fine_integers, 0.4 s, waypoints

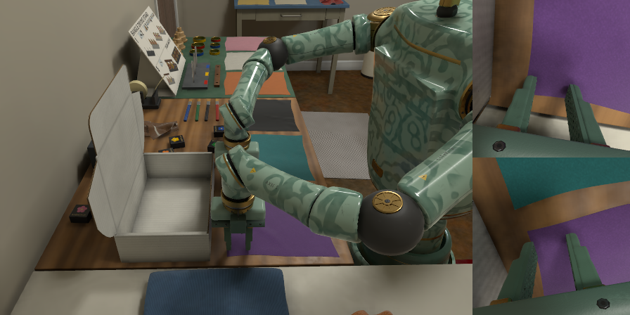R 522 -51 25, 0 -1 -100, -99 12 0, 32. L 545 161 22, -1 1 -100, -99 12 1, 32. Base. Camera 617 721 648, -10 -82 -57, -99 12 0
52202,-5112,2549,20804,-23516,129,3201,54483,16141,2232,20792,-23550,-126,3194,0,0,0

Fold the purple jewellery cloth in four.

52148,-5090,2201,20809,-23513,129,3201,54432,16159,1886,20795,-23553,-121,3194,15,12,3
